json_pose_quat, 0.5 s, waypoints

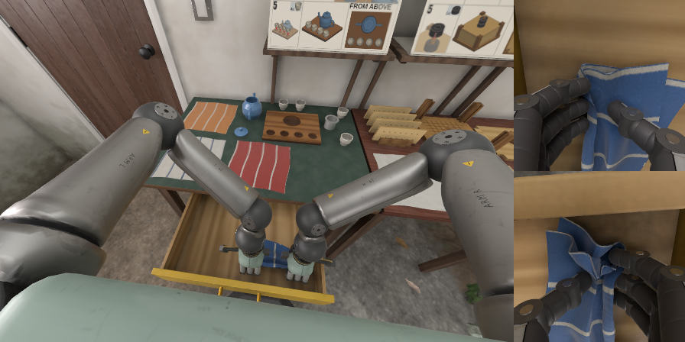R 287 -101 677, 0 0 -100, -100 -1 0, 14, tips 0 -16 144, 23 18 146, 0 16 147, -23 15 146. L 288 46 677, 0 0 -100, 100 1 0, 17, tips 0 17 144, 23 -17 146, 0 -18 146, -23 -17 147. Base. Camera 130 9 1377, 62 8 -78, 13 -99 0
{"right": {"position": [0.287, -0.101, 0.677], "rotation": [0.002, 0.710, -0.704, 0.000], "gripper": 0.014, "thumb": [0.000, -0.016, 0.144], "index": [0.023, 0.018, 0.146], "middle": [0.000, 0.016, 0.147], "ring": [-0.023, 0.015, 0.146]}, "left": {"position": [0.288, 0.046, 0.677], "rotation": [0.001, 0.705, 0.709, 0.001], "gripper": 0.017, "thumb": [0.000, 0.017, 0.144], "index": [0.023, -0.017, 0.146], "middle": [0.000, -0.018, 0.146], "ring": [-0.023, -0.017, 0.147]}, "base": [0.000, 0.000, 0.000]}

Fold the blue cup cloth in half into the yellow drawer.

{"right": {"position": [0.288, -0.101, 0.704], "rotation": [-0.004, 0.710, -0.704, -0.001], "gripper": 0.015, "thumb": [0.000, -0.018, 0.145], "ring": [-0.023, 0.016, 0.147]}, "left": {"position": [0.288, 0.046, 0.705], "gripper": 0.020, "thumb": [0.000, 0.021, 0.145], "index": [0.023, -0.020, 0.147], "middle": [0.000, -0.019, 0.147], "ring": [-0.023, -0.019, 0.147]}}
